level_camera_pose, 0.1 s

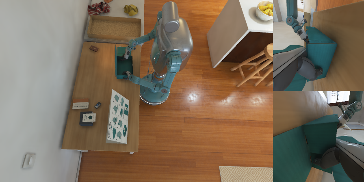R -81 1518 1064, -72 69 -1, 2 1 -100, 0, tips 15 41 124, 22 53 126, 5 52 124. L -45 1507 822, -68 74 -1, 8 6 -99, 5, tips 14 -42 120, 20 -60 123, 4 -63 123. Base. Camera 1544, 6 91 41, 100 -6 0
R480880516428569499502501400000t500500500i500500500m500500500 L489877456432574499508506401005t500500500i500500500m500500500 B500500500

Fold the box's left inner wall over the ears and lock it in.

R480880516428570499502501400000t501526487i497479490m500493496 L488878454433574501506507400000t503486495i500513496m500505499
